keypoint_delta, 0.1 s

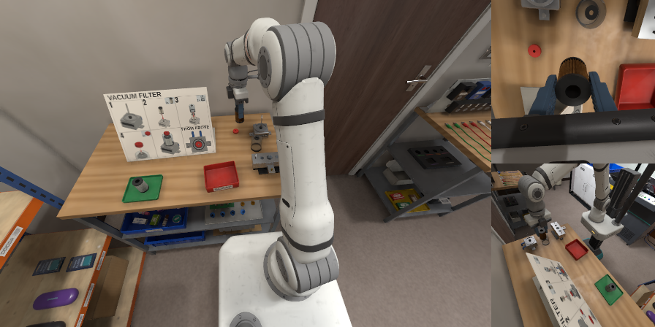R -26 454 629, 1 100 0, 26 0 -96, 39. Camera 657, 0 79 61, 100 0 0

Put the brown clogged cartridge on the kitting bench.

R477544482511499494489500507
